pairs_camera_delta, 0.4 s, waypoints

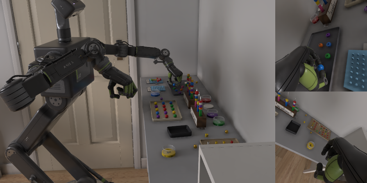R -55 31 1174, 4 94 34, 100 -1 -10, 13, tips 17 27 106, 18 67 107, 7 44 74, -10 40 66, -21 39 60. L 244 -35 2011, 4 94 34, -67 -22 71, 7, tips 18 -31 106, 18 -62 108, 7 -44 70, -10 -40 63, -21 -39 57. Base. Camera 660, -4 -94 -34

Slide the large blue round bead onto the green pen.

R: position x=+0 y=+0 z=+0 rotation rx=+0.0 ry=+0.0 rz=-0.1 grip=+1 thumb thumb_x=+0 thumb_y=-1 thumb_z=+0 index index_x=+0 index_y=+0 index_z=+0 middle middle_x=+0 middle_y=+0 middle_z=+0 ring ring_x=+0 ring_y=+1 ring_z=+0 little little_x=+0 little_y=+0 little_z=+0 | L: position x=+0 y=-48 z=-33 grip=-1 thumb thumb_x=+0 thumb_y=+0 thumb_z=+0 index index_x=+0 index_y=+1 index_z=+0 middle middle_x=+0 middle_y=+0 middle_z=+0 ring ring_x=+0 ring_y=+0 ring_z=+0 little little_x=+0 little_y=+0 little_z=+0 | base forward=+0 left=+0 turn_left=+0.0
